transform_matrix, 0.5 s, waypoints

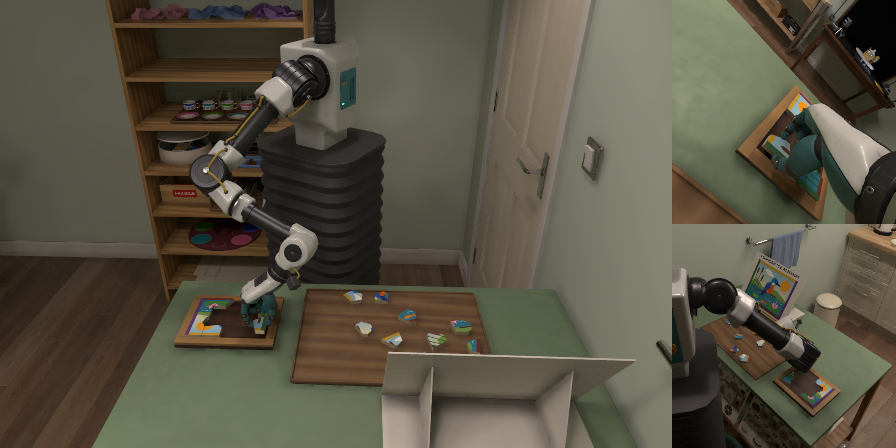R 147 -547 52, -1 -1 -100, -74 -68 2, 16, tips 15 25 125, 15 68 125, 7 45 66, -10 42 59, -22 41 54. Base. Camera 887 -1296 898, -49 73 -48, 83 55 -1
matrix: 0.676 -0.737 -0.011 0.147 -0.737 -0.676 -0.012 -0.547 0.001 0.016 -1.000 0.052; gripper: 0.016; thumb: 0.015 0.025 0.125; index: 0.015 0.068 0.125; middle: 0.007 0.045 0.066; ring: -0.010 0.042 0.059; little: -0.022 0.041 0.054
base: 0.000 0.000 0.000

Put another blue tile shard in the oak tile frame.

matrix: 0.663 -0.749 0.009 0.148 -0.749 -0.663 -0.005 -0.548 0.010 -0.003 -1.000 0.040; gripper: 0.001; thumb: 0.015 0.031 0.123; index: 0.016 0.062 0.124; middle: 0.007 0.044 0.066; ring: -0.010 0.041 0.060; little: -0.021 0.041 0.054
